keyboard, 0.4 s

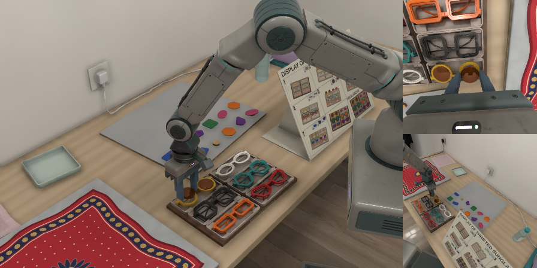R -58 882 941, 0 100 -1, -69 0 -73, 43. Base. Camera 1719, -1 59 81, 100 2 0

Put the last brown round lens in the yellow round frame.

> f4 w1 x10
